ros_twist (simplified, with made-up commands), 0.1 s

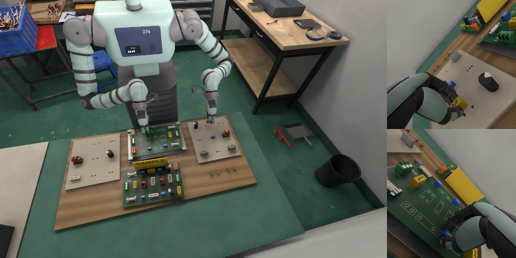R 355 -40 50, 4 -1 -100, 100 -8 4, 10, tips 13 28 105, 20 49 105, 5 51 105. L 363 274 67, 0 0 -100, -100 1 0, 8, tips 13 -29 104, 20 -50 105, 6 -49 105. Base. Camera 897 32 757, -57 17 -80, 23 97 5

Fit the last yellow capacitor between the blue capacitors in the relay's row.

right_twist: {linear: {x: 0.001, y: -0.001, z: 0.034}, angular: {x: 0.00, y: 0.00, z: 0.00}}
right_gripper: {position: 0.013}
right_thumb: {thumb_x: -0.001, thumb_y: -0.010, thumb_z: 0.001}
right_index: {index_x: 0.002, index_y: 0.016, index_z: 0.001}
right_middle: {middle_x: 0.000, middle_y: 0.019, middle_z: 0.001}
left_twist: {linear: {x: 0.000, y: 0.000, z: 0.000}, angular: {x: 0.00, y: 0.00, z: 0.00}}
left_gripper: {position: 0.000}
left_thumb: {thumb_x: 0.000, thumb_y: 0.000, thumb_z: 0.000}
left_index: {index_x: 0.000, index_y: 0.000, index_z: 0.000}
left_middle: {middle_x: 0.000, middle_y: 0.000, middle_z: 0.000}
cmd_vel: {linear: {x: 0.000, y: 0.000}, angular: {z: 0.00}}
